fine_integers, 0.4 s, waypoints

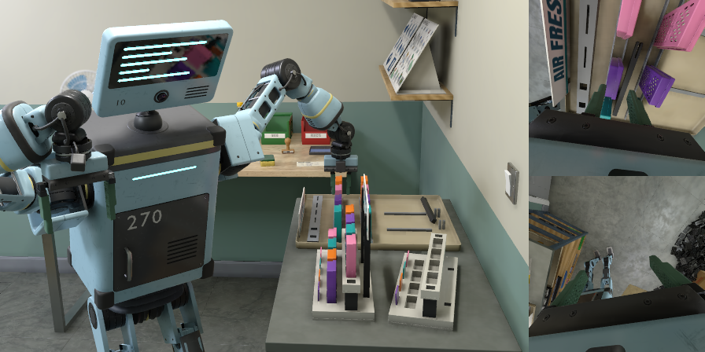R 380 -299 410, 0 -1 -100, 0 -100 1, 110. L -80 742 140, 0 0 -100, 66 75 0, 38. Base. Camera 1551 -666 833, -80 53 -28, 56 82 -3
37963,-29941,41038,31361,14,-36,11000,-8037,74195,14039,11090,29389,34,3785,0,0,0

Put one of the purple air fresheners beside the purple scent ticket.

38017,-29928,41025,31353,14,-41,11000,-9330,74163,14061,11089,29485,-13,3785,-3,4,-2
